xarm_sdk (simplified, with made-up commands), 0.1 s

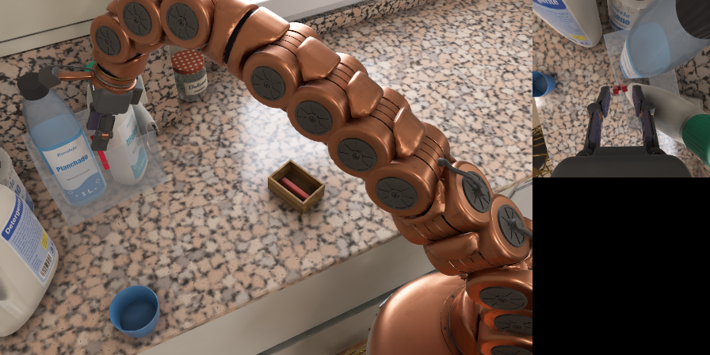R 602 508 214, 13 41 -90, 99 -9 10, 36. Camera -46 489 839, 55 -26 -79, -43 -90 1
arm.set_servo_cartesian([601.6, 507.6, 213.7, 173.9, -24.8, 87.2])
arm.set_gripper_position(322)

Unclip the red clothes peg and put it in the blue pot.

arm.set_servo_cartesian([602.5, 512.0, 200.5, 173.8, -24.9, 87.2])
